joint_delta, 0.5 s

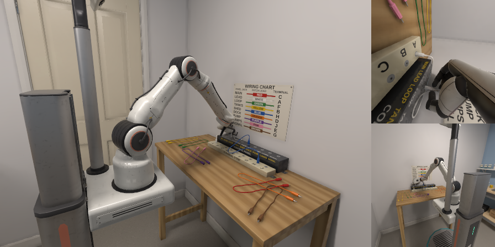R joints -12 38 96 -53 -35 -15, 825 256 101, 84 -1 -55, 2 100 1, 4, tips 24 48 155, 25 85 157, 9 62 105, -14 57 94, -30 56 85. Torso joints 556. Base. Camera -81 -642 472, 48 84 -24, 87 -50 1

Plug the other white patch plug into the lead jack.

R500492498479507521496t500504500i501496500m500500500r500500500l500500499 B500500500
